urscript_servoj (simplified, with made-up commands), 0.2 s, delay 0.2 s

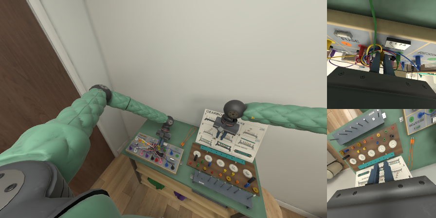R joints 95 45 -107 123 -95 77 -89, 631 -134 296, 1 0 -100, 23 97 0, 14. L joints 79 39 -119 94 111 -85 -139, 588 237 54, -69 10 -71, -14 -99 1, 11. Torso joints 895. Camera 148 31 825, 72 28 -63, 36 -93 0
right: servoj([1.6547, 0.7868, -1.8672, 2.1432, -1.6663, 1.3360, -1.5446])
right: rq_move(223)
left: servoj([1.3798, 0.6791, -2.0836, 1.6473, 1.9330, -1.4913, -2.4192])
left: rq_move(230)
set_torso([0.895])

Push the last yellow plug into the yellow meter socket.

left: servoj([1.3734, 0.6774, -2.0821, 1.6389, 1.9292, -1.4893, -2.4246])
left: rq_move(255)
